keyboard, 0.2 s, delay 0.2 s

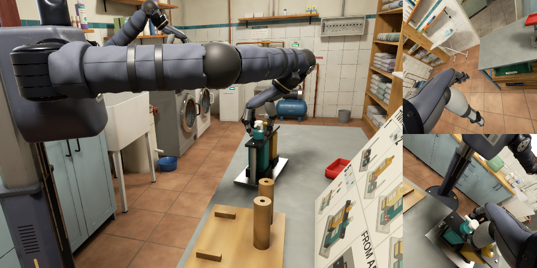R 156 273 793, 0 100 0, -96 0 29, 23, tips 15 28 124, 21 68 126, 3 63 125, -13 60 122, -28 62 109. L -100 79 1292, 0 100 0, -98 0 -21, 96, tips 15 12 123, 21 -106 124, 4 -106 125, -13 -107 122, -28 -104 102. Base. Camera 425, -2 32 95, 100 5 0

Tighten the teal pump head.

R> d1 e22 x15
